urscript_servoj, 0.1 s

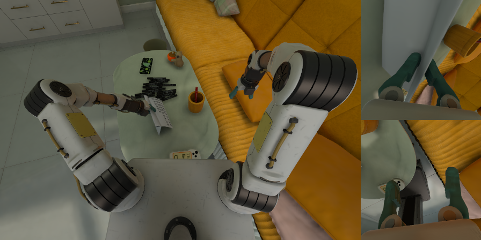R joints 13 23 1 107 0 50 -12, 452 -264 746, 0 0 -100, 0 -100 0, 72. L joints 46 64 35 106 23 18 -24, 479 163 567, 27 -56 -79, 34 -71 62, 1. Torso joints 429. Camera 8 2 1313, 49 1 -87, 2 -100 0
servoj([0.2312, 0.4014, 0.0181, 1.8625, -0.0085, 0.8786, -0.2088]) # right
rq_move(0) # right
servoj([0.8003, 1.1179, 0.6123, 1.8430, 0.3987, 0.3227, -0.4248]) # left
rq_move(250) # left
set_torso([0.429])

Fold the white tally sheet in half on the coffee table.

servoj([0.2305, 0.4015, 0.0180, 1.8631, -0.0093, 0.8771, -0.2078]) # right
servoj([1.0402, 1.2665, 0.7668, 1.8387, 0.3952, 0.4186, -0.5987]) # left
rq_move(255) # left
